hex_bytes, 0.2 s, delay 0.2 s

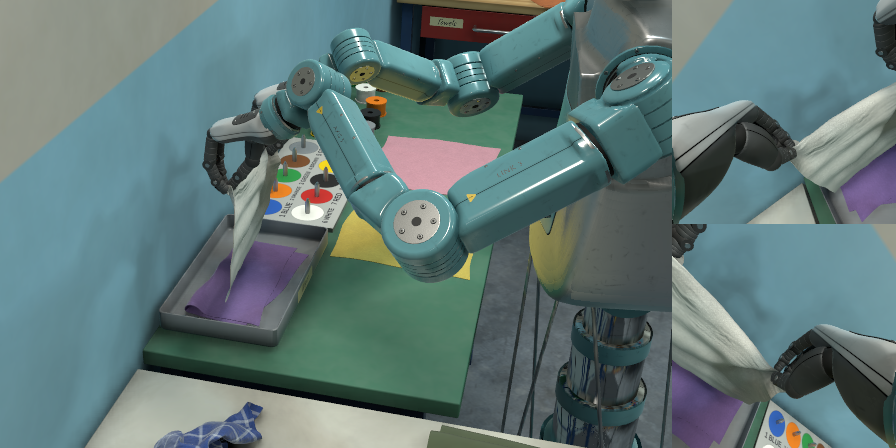R -100 702 1491, -20 98 5, -95 -21 23, 0, tips 18 40 122, 21 55 123, 4 46 125. L -147 670 1297, -20 98 5, 95 20 -23, 0, tips 17 -41 123, 21 -54 125, 5 -47 125. Base. Camera 917, 1 49 87, 100 -2 0

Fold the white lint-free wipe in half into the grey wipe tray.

83C6A579681C809800FFF8008008008008008008008008007BE95D798800800800FFF800800800800800800800800800800800800
